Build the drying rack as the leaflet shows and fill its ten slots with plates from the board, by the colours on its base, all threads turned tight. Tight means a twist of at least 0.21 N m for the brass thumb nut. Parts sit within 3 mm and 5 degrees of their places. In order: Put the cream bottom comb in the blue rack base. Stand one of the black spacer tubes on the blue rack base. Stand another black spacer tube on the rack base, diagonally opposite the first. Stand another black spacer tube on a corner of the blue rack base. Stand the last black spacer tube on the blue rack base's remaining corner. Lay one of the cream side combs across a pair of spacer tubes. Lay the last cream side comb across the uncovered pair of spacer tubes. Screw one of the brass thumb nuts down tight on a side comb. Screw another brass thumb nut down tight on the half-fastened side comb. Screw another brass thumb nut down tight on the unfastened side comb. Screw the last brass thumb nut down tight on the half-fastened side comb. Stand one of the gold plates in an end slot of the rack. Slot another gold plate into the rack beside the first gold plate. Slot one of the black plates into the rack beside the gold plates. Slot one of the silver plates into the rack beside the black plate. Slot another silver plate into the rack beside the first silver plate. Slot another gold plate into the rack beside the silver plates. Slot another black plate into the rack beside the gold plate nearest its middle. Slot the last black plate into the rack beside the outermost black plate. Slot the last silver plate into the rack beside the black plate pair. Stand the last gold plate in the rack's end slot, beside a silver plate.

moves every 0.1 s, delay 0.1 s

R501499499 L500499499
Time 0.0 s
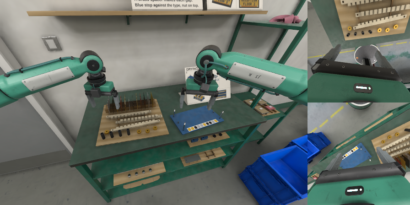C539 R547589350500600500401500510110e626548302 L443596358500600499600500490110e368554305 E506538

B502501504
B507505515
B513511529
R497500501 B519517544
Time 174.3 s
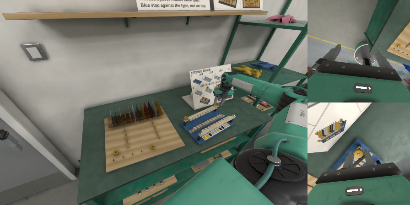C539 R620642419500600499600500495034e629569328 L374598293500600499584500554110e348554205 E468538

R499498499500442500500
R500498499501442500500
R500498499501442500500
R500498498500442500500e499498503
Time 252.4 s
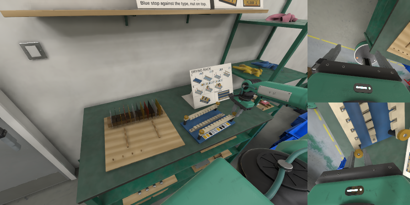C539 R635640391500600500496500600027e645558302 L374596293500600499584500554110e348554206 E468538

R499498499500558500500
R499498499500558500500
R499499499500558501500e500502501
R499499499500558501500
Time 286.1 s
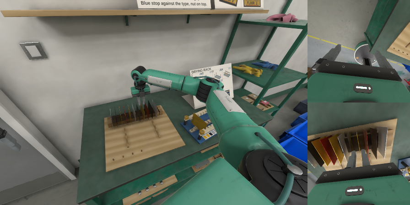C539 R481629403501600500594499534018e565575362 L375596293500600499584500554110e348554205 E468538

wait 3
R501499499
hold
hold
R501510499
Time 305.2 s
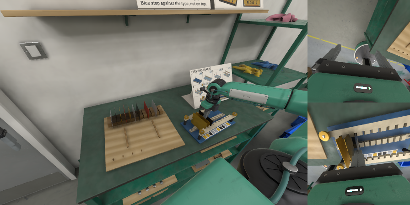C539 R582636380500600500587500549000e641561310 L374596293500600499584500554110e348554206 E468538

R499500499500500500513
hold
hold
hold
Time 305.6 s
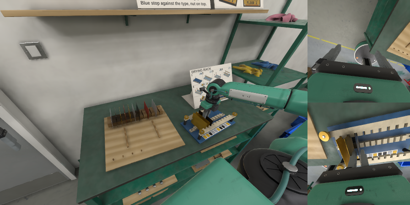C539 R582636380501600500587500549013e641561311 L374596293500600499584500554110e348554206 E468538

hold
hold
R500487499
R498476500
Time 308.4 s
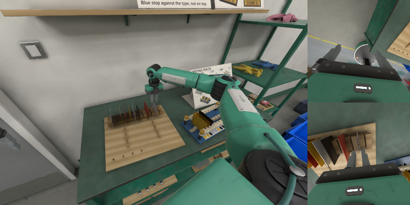C539 R502629411501600500594499534018e580571359 L375596293500600499584500554110e348554205 E468538

hold
R501509500
R501520500
R500524500
R500519499
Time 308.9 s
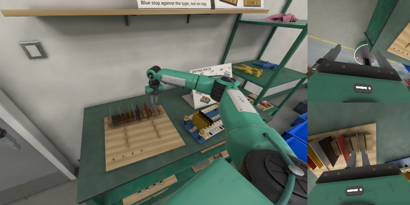C539 R502634411501600500594499534018e580574359 L375596293500600499584500554110e348554205 E468538

R500510499
hold
hold
R501499499500500500482
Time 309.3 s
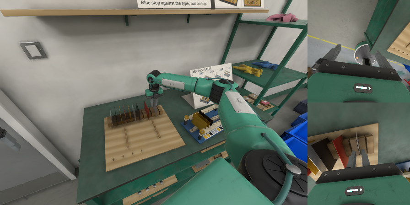C539 R502638411500600500594499534018e579575359 L375596293500600499584500554110e348554205 E468538

hold
hold
hold
hold
hold
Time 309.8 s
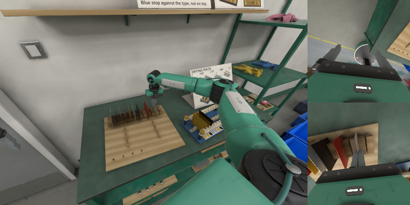C539 R502638411500600500594499534000e579575359 L375596293500600499584500554110e348554205 E468538

R500487499e498493501
R501475498e500487501
R501462498
R504457497
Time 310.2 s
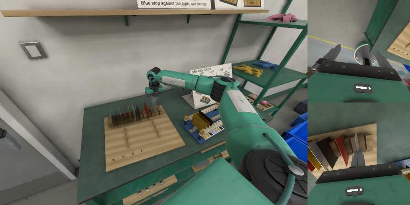C539 R502631411500600500594500534000e580571359 L375596293500600499584500554110e348554205 E468538

R512453496500499500500
R522454492
R533461488500498500500
R541470485500498500500
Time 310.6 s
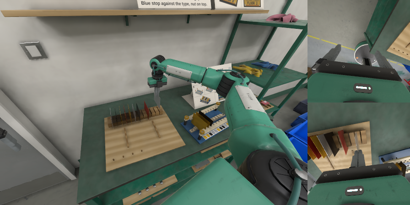C539 R508614409500600500594500535000e585566358 L375596293500600499584500554110e348554205 E468538

R547480483500497500500
R549487482499497500500
R551494482499497499500
R551497482500498499500
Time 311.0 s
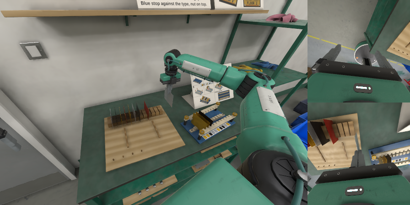C539 R530606402500600500592500539000e606563348 L375596293500600499584500554110e348554205 E468538

R551499481500498500500
R551499481499497500500
R551499481499497500500
R551499482500497500500
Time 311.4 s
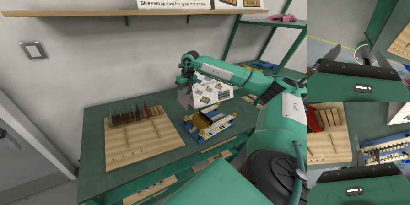C539 R551606395500600500590500543000e623563335 L374596293500600499584500554110e348554205 E468538

R551499482500497500500
R551499482500497500500
R550501481500497500500
R549504482
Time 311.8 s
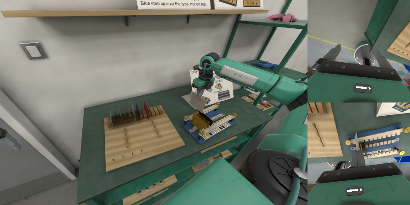C539 R570607389500600501589500546000e633562323 L374596293500600499584500554110e348554205 E468538

R542516484500498499500e520500468
R533527488e514501476
R519530492499499500500e508501486
R507525497e503501497
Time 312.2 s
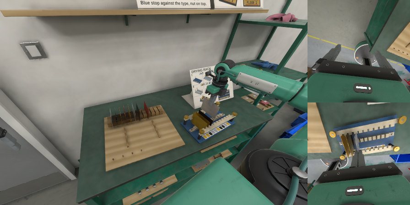C539 R586614384500600500588499548000e642561309 L374595293500600499584500554110e348554206 E468538

R501517498
R499508499
hold
hold
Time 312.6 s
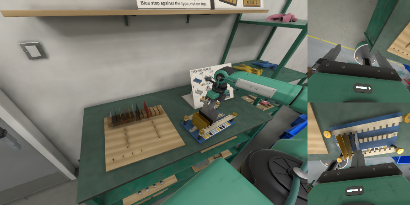C539 R587621383500600500587500548000e643562308 L374596293500600499584500554110e348554206 E468538

R500499499
hold
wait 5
R500501498
R499503498
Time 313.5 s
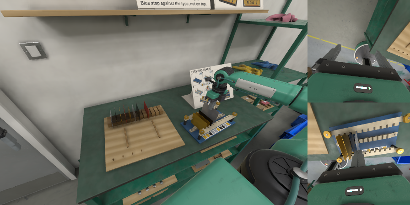C539 R587621383500600500587500548000e642562308 L374596293500600499584500554110e348554206 E468538

R499503499
R500502499
R500503499
R500503498
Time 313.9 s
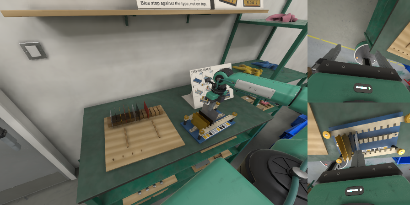C539 R587623383500600500587500548000e642562308 L374596293500600499584500554110e348554206 E468538

R500503499
hold
R500500499
hold
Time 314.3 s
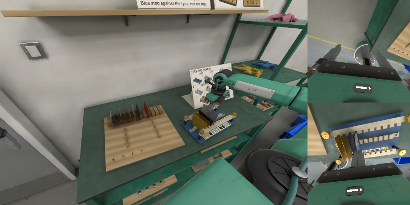C539 R587624383500600500587500548000e642562308 L374596293500600499584500554110e348554206 E468538

hold
R500506498
R500514499
R500518499
R500517499
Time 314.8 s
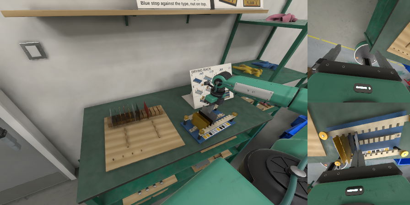C539 R587629383500600500587500549000e642562309 L374596293500600499584500554110e348554206 E468538

R500514499
R500511499
R500508499
R500506499
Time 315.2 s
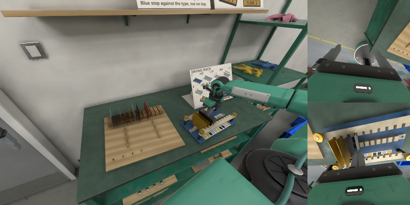C539 R587635383500600500587500549000e642562309 L374596293500600499584500554110e348554206 E468538

hold
hold
R500500499500500500513
hold
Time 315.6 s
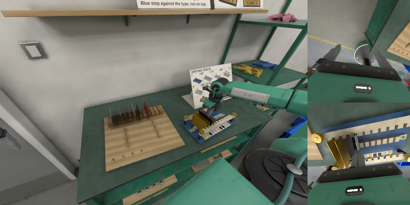C539 R587636383500600500587500549003e642562310 L374596293500600499584500554110e348554206 E468538

hold
hold
R499498498
hold
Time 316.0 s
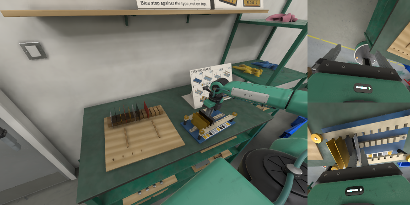C539 R587636383500600500587500549013e642562310 L374596293500600499584500554110e348554206 E468538

hold
R500499499
hold
R500497499
R500487499
R497476499
R483472501
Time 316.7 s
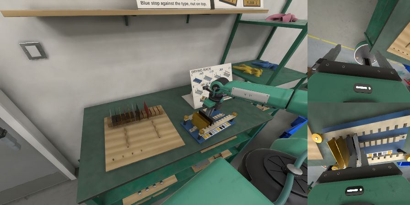C539 R587633383500600500587500548013e642561309 L374596293500600499584500554110e348554205 E468538

R467475503500501500505
R453482505500502500500
R448488506
R447493506500502499500
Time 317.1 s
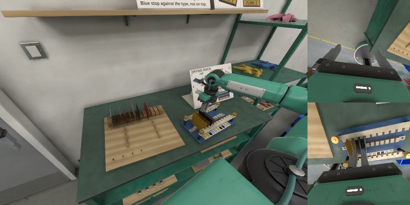C539 R575625385500600500588500547013e638562316 L374596293500600499584500554110e348554206 E468538

R446495506
R447497506500502500500
R446497506501502501500e467502536
R446497506501502501500e465500535
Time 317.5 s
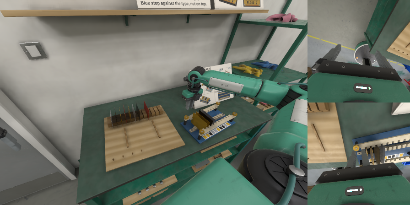C539 R550623388501600500590500545018e623565334 L374596293500600499584500554110e348554205 E468538

R446497506500502500500
R447497506500502500500
R446497506500502500500
R447497506500502500500
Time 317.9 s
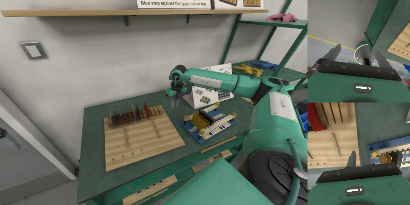C539 R530622390501600500591499542018e612565344 L374596293500600499584500554110e348554205 E468538

R447497506500502500500
R447497506501502501500
R446497506501502501500e451500521
R447497506501503500500e449497519
